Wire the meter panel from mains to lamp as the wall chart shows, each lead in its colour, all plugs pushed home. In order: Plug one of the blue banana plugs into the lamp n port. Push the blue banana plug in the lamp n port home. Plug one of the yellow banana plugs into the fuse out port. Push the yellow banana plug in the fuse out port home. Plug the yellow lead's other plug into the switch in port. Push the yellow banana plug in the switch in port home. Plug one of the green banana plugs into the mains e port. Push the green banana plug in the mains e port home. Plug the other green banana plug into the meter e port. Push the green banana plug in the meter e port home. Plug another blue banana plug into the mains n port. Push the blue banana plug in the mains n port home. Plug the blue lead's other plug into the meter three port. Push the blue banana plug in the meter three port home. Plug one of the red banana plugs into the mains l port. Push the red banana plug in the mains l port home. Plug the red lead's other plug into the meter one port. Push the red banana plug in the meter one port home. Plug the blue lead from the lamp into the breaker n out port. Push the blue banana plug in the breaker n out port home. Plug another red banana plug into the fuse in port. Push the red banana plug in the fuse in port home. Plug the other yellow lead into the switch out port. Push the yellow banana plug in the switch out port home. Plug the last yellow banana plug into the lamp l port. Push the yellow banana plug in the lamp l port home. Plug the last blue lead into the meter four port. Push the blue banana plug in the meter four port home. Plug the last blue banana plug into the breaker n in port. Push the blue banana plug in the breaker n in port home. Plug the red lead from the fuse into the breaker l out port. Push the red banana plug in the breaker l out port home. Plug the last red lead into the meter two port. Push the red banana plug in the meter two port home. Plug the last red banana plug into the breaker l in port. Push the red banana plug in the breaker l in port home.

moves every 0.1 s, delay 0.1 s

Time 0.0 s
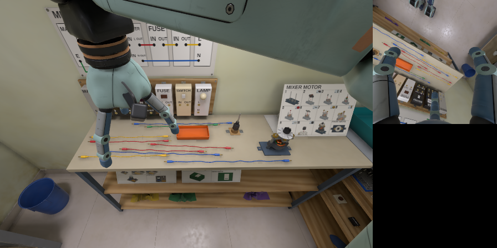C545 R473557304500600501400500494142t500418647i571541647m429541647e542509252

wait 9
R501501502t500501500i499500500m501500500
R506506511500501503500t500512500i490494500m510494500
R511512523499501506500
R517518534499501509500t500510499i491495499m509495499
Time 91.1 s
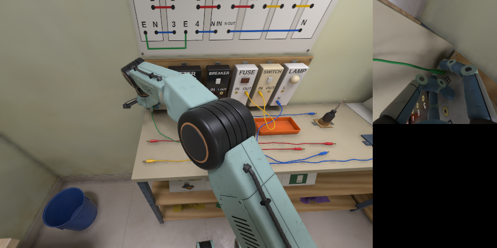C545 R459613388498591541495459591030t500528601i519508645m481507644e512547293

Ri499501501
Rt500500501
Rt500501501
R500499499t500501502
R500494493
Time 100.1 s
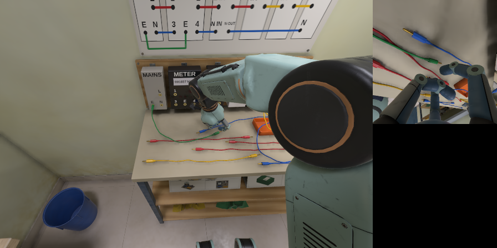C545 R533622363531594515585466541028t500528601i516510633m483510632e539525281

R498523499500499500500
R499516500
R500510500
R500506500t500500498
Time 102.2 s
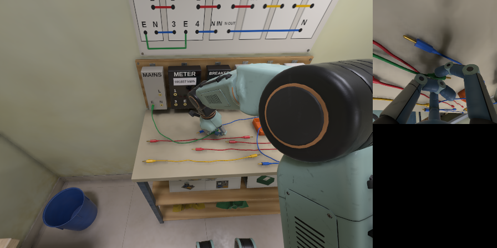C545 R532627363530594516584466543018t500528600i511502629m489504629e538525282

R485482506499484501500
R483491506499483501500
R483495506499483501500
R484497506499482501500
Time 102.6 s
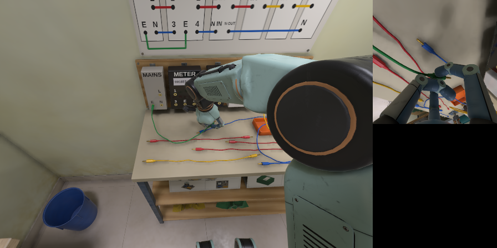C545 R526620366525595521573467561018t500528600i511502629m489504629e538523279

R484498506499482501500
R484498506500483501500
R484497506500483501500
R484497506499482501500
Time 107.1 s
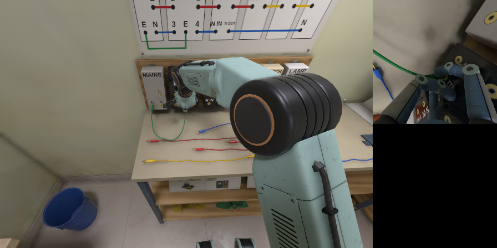C545 R498616391500592540500460592018t500528600i511502628m489503628e531533289

Ri512511508m488510508
Ri511513508m489511508
Ri499503504m501502504
Rt500500498i492498502m507496502
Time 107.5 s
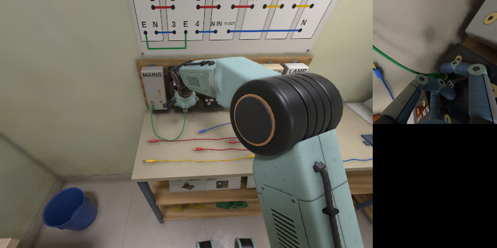C545 R498615391500592540499460592034t500528602i520510635m479513636e531533289

Ri492497502m507495502
R500501501500500500500i492497502m504497503
Ri495497502m501499503
Ri499498503m500500503
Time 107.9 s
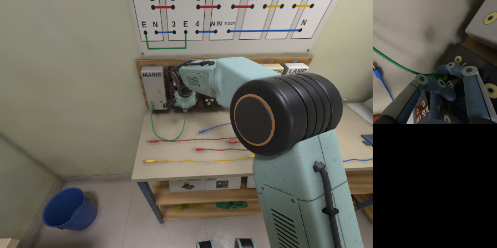C545 R498615391499591540499460591023t500528600i512507639m485508640e531533289

Rt500500501i501499504m498501504
Rt500500502i503500504m498501504
Ri505503505
R500499499m500500502
R500497494500498500500m501500502
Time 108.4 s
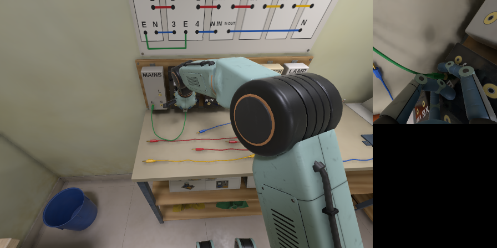C545 R498616391500591540499460591027t500528602i515508645m483510645e531533289

R501495488500497500500t500500498
R502493486500497500500i500501501
R502494487500497500500
R501496492
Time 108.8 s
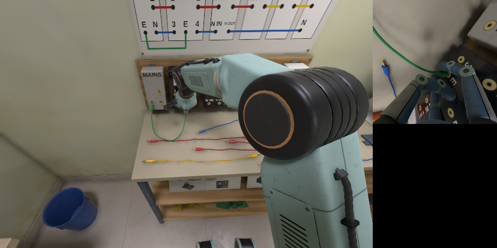C545 R499613386498591541496459591029t500528600i517509646m483510646e533530286

Rt500500501
hold
Rt500500502
Ri492495500m508495501
Ri484491491m516491491
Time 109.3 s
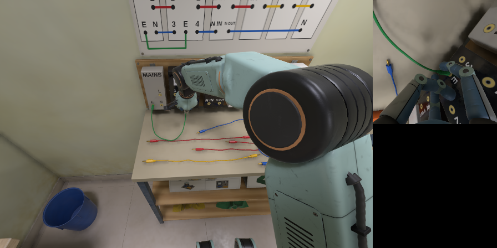C545 R499613385497591541495459591028t500528601i517510647m484510646e534528284

Ri484491491m516491491
Ri484491489m516491489
Ri484493489m516493489
Ri483495489
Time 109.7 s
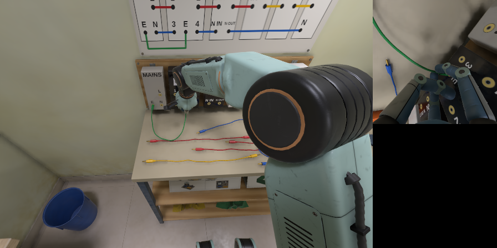C545 R499613385497591541495459591015t500529602i509503643m491503643e534528284

Rt500500499m516496490
Rt500499498
Ri484497490
Rt500500499
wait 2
R499500503
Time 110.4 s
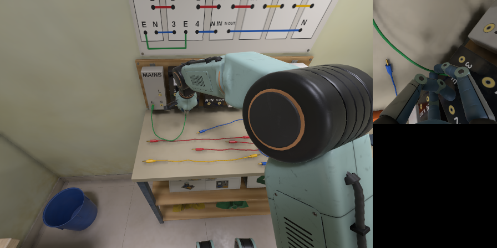C545 R499613385497591541495459591014t500528601i509501643m492501643e534528284

R499500507
R499500512
R498500515
R498501516
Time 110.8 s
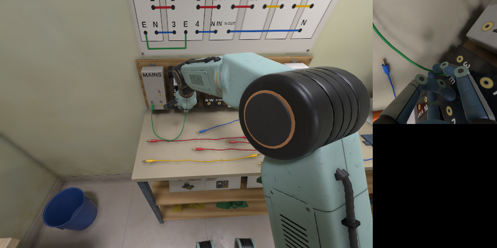C545 R499613388498592540495460591015t500528600i509497641m492497641e533530287

R499501516
R499501512
hold
hold
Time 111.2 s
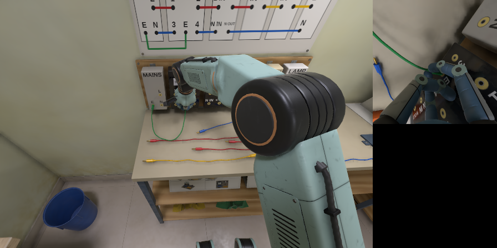C545 R498613392498592540495460592021t500528600i508489637m491489638e532533290

Rt500500501
R500501506
R500501500t500500502
R501501495
R501501496
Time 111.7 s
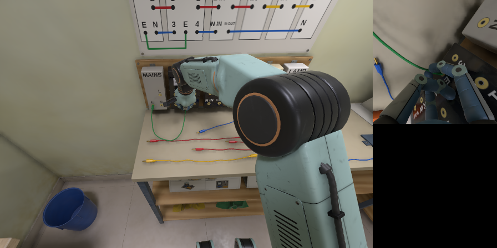C545 R498612390497591540495460591017t500528602i508493639m491493640e532531288

R500501499
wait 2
Rt500500498i506504503m496504501
Rt500500499i510505502m492504500
Ri508505500m492504499
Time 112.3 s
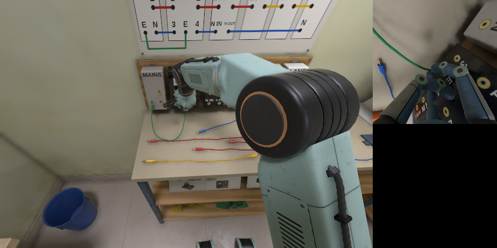C545 R498612389497591540495460591016t500528602i508496640m490495641e533531287

Rt500500501i508505499m492505499
Ri508506502m490507502
Ri503507505m497508505
Ri498505504m503506504
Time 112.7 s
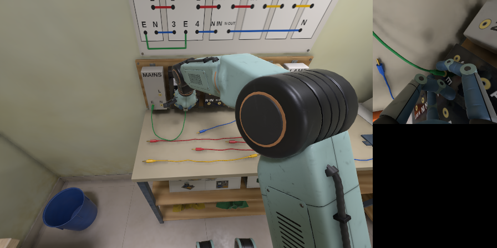C545 R498613389498591540495459591030t500528602i520504642m479503641e532531287

Rt500500498i496504503m505504503
Rt500499498i497502502m503502502
Rm501502502
hold
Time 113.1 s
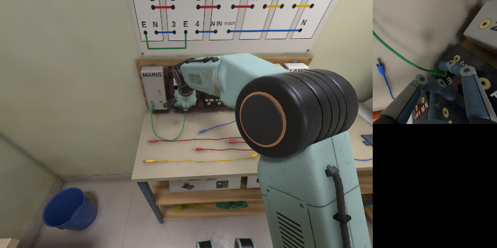C545 R498613389498591541495459591028t500528600i517509646m483509646e533531287

hold
R500500496t500501501
R501500492
R501499491t500501502
R501500492
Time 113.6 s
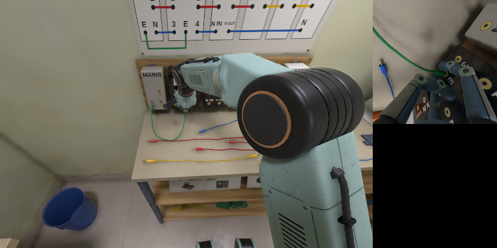C545 R498613388497591541495459591029t500528601i517509646m483509647e533530286

R501500495t500500501
hold
hold
hold
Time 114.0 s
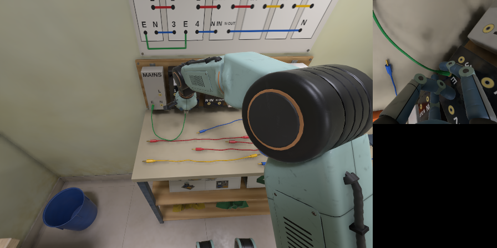C545 R499613385497591541495459591029t500529602i517509646m483509647e534528284

Ri486493495m513493496
Ri484491491m516491491
Ri484491490m516491490
Ri484492489m516492489
Ri484494489m516494489
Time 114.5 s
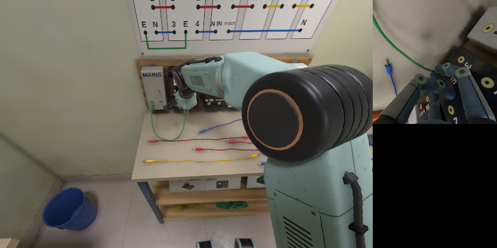C545 R499613386497591541495459591015t500529603i508502642m491503642e534528284

Ri483496489m517496489
Rt500500498
hold
Ri484497490
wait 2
R499500503
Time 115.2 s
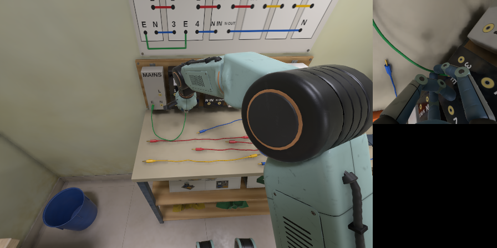C545 R499613386497591541495459591014t500529601i508501642m491502642e534528284

R499501507
R499501512
R499500515
R499501516
